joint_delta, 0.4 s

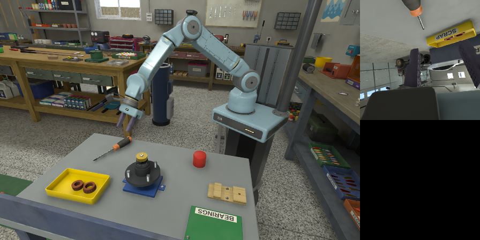R joints 33 50 17 90 30 14 114, 705 -201 110, 60 9 -80, -12 99 2, 51. Torso joints 577. Camera 1024 470 505, -63 -63 -46, -72 70 3

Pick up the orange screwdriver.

R665613707530498331397500
